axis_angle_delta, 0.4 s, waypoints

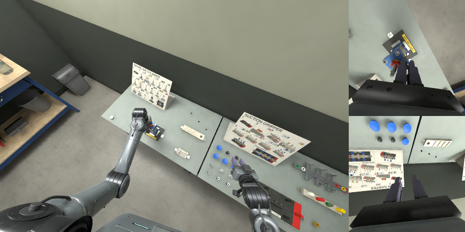R 363 -300 314, 71 0 -71, 0 100 -1, 30. L 468 291 173, 0 0 -100, -50 86 0, 10. Base. Head 15 64. Camera 220 16 992, 42 11 -90, 26 -97 0

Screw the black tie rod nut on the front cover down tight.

right position: 0.0 0.0 0.0
left position: 0.0 0.4 0.0; rotation: 0.00 0.00 -1.00 18.4; gripper: 0.6
head: 0.1 0.0
